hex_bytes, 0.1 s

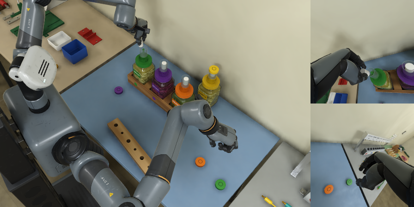R 240 957 525, -1 100 -1, 99 1 -15, 26, tips 17 26 124, 25 68 124, 6 68 125, -13 40 66. L -50 919 1010, 0 100 0, -34 0 -94, 13, tips 17 -32 123, 25 -61 125, 6 -62 124, -14 -43 56. Base. Camera 1207, 1 81 59, 100 -1 0

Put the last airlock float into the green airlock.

800800800800800800BBD8008008008008008008008008008008008008197F68018057FD82BFFF800800800800800800800800800800800800800800800
